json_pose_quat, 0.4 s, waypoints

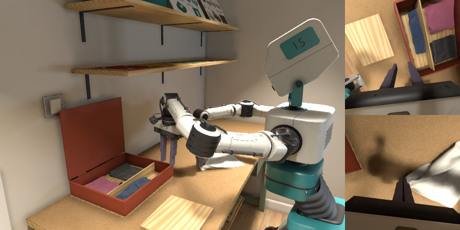R 465 95 33, 0 0 -100, -27 -96 0, 2. L 455 357 153, 8 0 -100, 100 0 8, 38. Base. Camera -179 1092 596, 62 -75 -25, -77 -63 -1
{"right": {"position": [0.465, 0.095, 0.033], "rotation": [0.001, -0.991, 0.137, -0.002], "gripper": 0.002}, "left": {"position": [0.455, 0.357, 0.153], "rotation": [0.029, 0.708, 0.705, 0.027], "gripper": 0.038}, "base": [0.000, 0.000, 0.000]}

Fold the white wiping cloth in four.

{"right": {"position": [0.472, 0.107, 0.028], "rotation": [0.001, -0.988, 0.157, -0.001], "gripper": 0.003}}
